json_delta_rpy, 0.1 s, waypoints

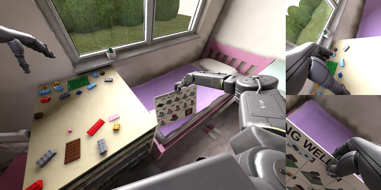R 584 -420 776, -17 -2 -98, 98 14 -17, 0, tips 12 32 104, 20 44 106, 4 44 106, -8 36 47, -18 35 43. L 509 248 1171, 0 0 -100, -92 39 0, 81, tips 13 10 103, 18 -89 104, 3 -90 105, -11 -90 102, -24 -88 86. Base. Head -14 48. Camera 129 -20 1339, 65 -16 -74, -24 -97 0

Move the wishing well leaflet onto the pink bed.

{"right": {"position": {"x": 26.0, "y": 4.9, "z": -12.1}, "rotation": {"roll": -1.0, "pitch": 4.2, "yaw": -0.1}, "grip": 0.04, "thumb": {"thumb_x": 0.0, "thumb_y": -2.0, "thumb_z": 0.0}, "index": {"index_x": 0.4, "index_y": 2.6, "index_z": -0.9}, "middle": {"middle_x": 0.0, "middle_y": 2.5, "middle_z": -0.7}, "ring": {"ring_x": -0.1, "ring_y": -0.4, "ring_z": 0.4}, "little": {"little_x": 0.3, "little_y": -0.4, "little_z": 0.8}}, "left": {"position": {"x": 1.2, "y": 0.7, "z": -0.8}, "rotation": {"roll": 0.0, "pitch": 0.2, "yaw": 0.0}}, "base": {"forward": -0.2, "left": -0.3, "turn_left": 0.0}}
